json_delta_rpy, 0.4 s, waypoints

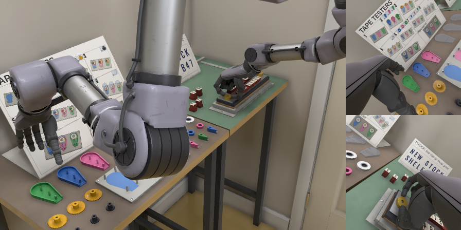R 340 -339 45, 10 4 -99, 98 17 11, 11, tips 14 27 108, 22 62 110, 5 44 69, -11 40 61, -27 38 55. L 338 335 167, -19 1 -98, -96 21 19, 96, tips 15 12 123, 26 -105 124, 5 -106 125, -16 -106 122, -40 -102 103. Base. Camera -403 660 708, 61 -60 -51, -71 -71 -2

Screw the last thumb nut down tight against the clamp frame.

{"right": {"position": {"x": -1.0, "y": -0.8, "z": -1.0}, "rotation": {"roll": -0.2, "pitch": -0.2, "yaw": -7.0}, "grip": 0.00, "thumb": {"thumb_x": 3.0, "thumb_y": 11.0, "thumb_z": -4.0}, "index": {"index_x": -1.0, "index_y": -11.0, "index_z": -6.0}, "middle": {"middle_x": 0.0, "middle_y": 0.0, "middle_z": -1.9}, "ring": {"ring_x": 0.0, "ring_y": 0.5, "ring_z": -0.6}, "little": {"little_x": 0.0, "little_y": 0.0, "little_z": -0.6}}, "left": {"position": {"x": -0.1, "y": -0.7, "z": -0.2}}, "base": {"forward": 0.0, "left": -0.1, "turn_left": 0.0}}
